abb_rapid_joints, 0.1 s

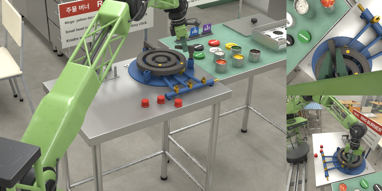R joints 5 59 56 -15 60 71, 1128 -140 894, 9 -24 -97, -93 -37 0, 11. Torso joints 577. Base. Camera -737 -646 1842, 80 30 -52, 36 -93 0
MoveAbsJ [4.5,58.5,56.2,-15.4,59.8,71.1], vmax, fine, tool0;
g_MoveTo 11.1;
Set_torso [577.2];
Set_base [0.0,0.0,0.0];

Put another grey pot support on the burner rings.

MoveAbsJ [4.5,59.0,56.9,-15.6,58.6,71.0], vmax, fine, tool0;
g_MoveTo 0.3;
Set_base [0.1,-0.1,0.0];
